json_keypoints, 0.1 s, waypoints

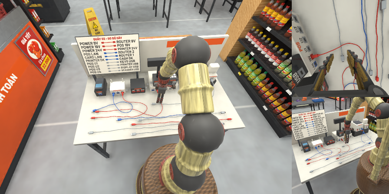R 553 -155 885, 2 3 -100, -90 45 0, 50. Base. Camera 46 163 1734, 54 -21 -82, -36 -93 0
{"arm": {"points": [550.7, -158.8, 1004.8, 584.5, -170.5, 885.0, 522.0, -139.4, 884.7]}, "base": [0.0, 0.0, 0.000]}

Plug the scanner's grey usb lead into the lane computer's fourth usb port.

{"arm": {"points": [554.0, -130.5, 983.5, 589.3, -136.9, 863.8, 523.8, -112.7, 863.5]}, "base": [0.7, 0.4, 0.000]}
